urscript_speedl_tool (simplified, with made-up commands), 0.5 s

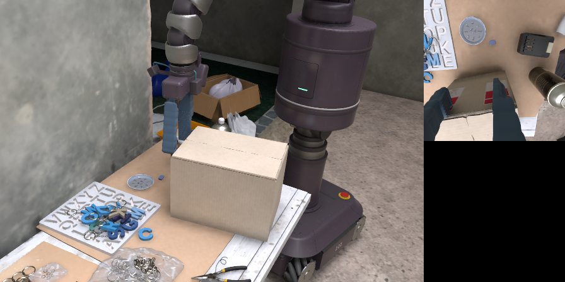R -50 524 983, 4 100 -1, 34 0 94, 82. Camera 689, 2 48 88, 100 -5 0

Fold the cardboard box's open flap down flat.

speedl(in_tool([0.011, 0.002, -0.164, 0.00, 0.00, 0.00]), a=5)
rq_move(76)
